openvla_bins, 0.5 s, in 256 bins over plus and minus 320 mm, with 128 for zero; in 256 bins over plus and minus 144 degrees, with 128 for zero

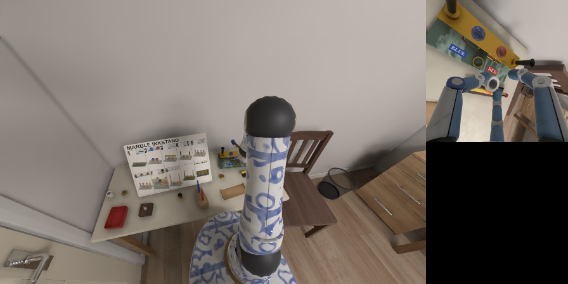R 191 84 843, 17 21 96, 95 -29 -11, 36, tips 0 -23 146, 27 16 146, -21 12 147. Base. Camera 1598, 0 -71 -70

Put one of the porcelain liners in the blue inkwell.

102 112 150 133 118 116 38 128 128 128 128 128 128 128 128 128 128 128 128
